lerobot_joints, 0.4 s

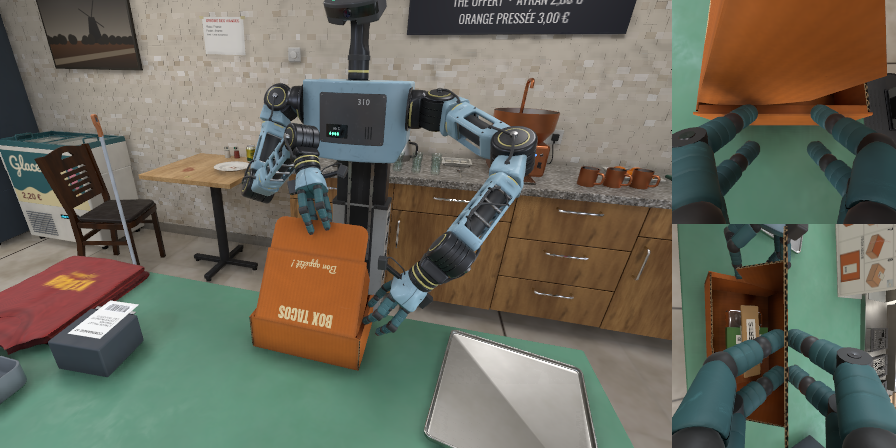R joints 27 9 -41 121 19 -93 45, 466 25 1043, 52 38 -76, 82 1 57, 0, tips 18 -5 130, 19 9 130, -19 9 131, -19 -5 130. L joints 75 46 -107 75 129 -48 6, 510 174 868, 1 -59 -81, -100 -1 0, 43, tips 19 30 131, 19 -30 131, -19 -30 131, -19 30 131. Torso joints 774. Base. Camera 1120 253 1364, -88 -25 -41, -29 96 2
{"right_j1.pos": 27.1, "right_j2.pos": 9.3, "right_j3.pos": -41.4, "right_j4.pos": 120.9, "right_j5.pos": 18.5, "right_j6.pos": -93.5, "right_j7.pos": 45.5, "right_grip.pos": 0, "right_thumb_x.pos": 18.5, "right_thumb_y.pos": -5.0, "right_thumb_z.pos": 130.0, "right_index_x.pos": 18.6, "right_index_y.pos": 8.7, "right_index_z.pos": 130.4, "right_middle_x.pos": -18.6, "right_middle_y.pos": 8.8, "right_middle_z.pos": 130.6, "right_ring_x.pos": -18.6, "right_ring_y.pos": -5.0, "right_ring_z.pos": 129.7, "left_j1.pos": 74.8, "left_j2.pos": 46.1, "left_j3.pos": -107.2, "left_j4.pos": 74.8, "left_j5.pos": 129.0, "left_j6.pos": -47.8, "left_j7.pos": 5.8, "left_grip.pos": 39, "left_thumb_x.pos": 18.9, "left_thumb_y.pos": 29.8, "left_thumb_z.pos": 131.4, "left_index_x.pos": 18.6, "left_index_y.pos": -29.8, "left_index_z.pos": 131.3, "left_middle_x.pos": -18.6, "left_middle_y.pos": -30.0, "left_middle_z.pos": 131.0, "left_ring_x.pos": -18.6, "left_ring_y.pos": 29.8, "left_ring_z.pos": 131.5, "t1.pos": 773.6, "forward.pos": 0.0, "left.pos": 0.0, "turn_left.pos": 0.0}

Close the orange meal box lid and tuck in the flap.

{"right_j1.pos": 18.4, "right_j2.pos": 17.9, "right_j3.pos": -49.9, "right_j4.pos": 128.1, "right_j5.pos": -0.6, "right_j6.pos": -75.9, "right_j7.pos": 47.7, "right_grip.pos": 0, "right_thumb_x.pos": 18.5, "right_thumb_y.pos": 5.6, "right_thumb_z.pos": 124.4, "right_index_x.pos": 18.6, "right_index_y.pos": -8.1, "right_index_z.pos": 121.5, "right_middle_x.pos": -18.6, "right_middle_y.pos": -8.7, "right_middle_z.pos": 122.0, "right_ring_x.pos": -18.6, "right_ring_y.pos": 9.9, "right_ring_z.pos": 121.8, "left_j1.pos": 74.5, "left_j2.pos": 44.7, "left_j3.pos": -108.0, "left_j4.pos": 74.0, "left_j5.pos": 128.1, "left_j6.pos": -46.9, "left_j7.pos": 6.6, "left_grip.pos": 42, "left_thumb_x.pos": 17.9, "left_thumb_y.pos": 29.8, "left_thumb_z.pos": 131.4, "left_index_x.pos": 18.6, "left_index_y.pos": -34.7, "left_index_z.pos": 132.2, "left_middle_x.pos": -18.6, "left_middle_y.pos": -30.0, "left_middle_z.pos": 130.9, "left_ring_x.pos": -18.6, "left_ring_y.pos": 29.8, "left_ring_z.pos": 131.4, "t1.pos": 772.8, "forward.pos": 0.1, "left.pos": 0.0, "turn_left.pos": 0.0}
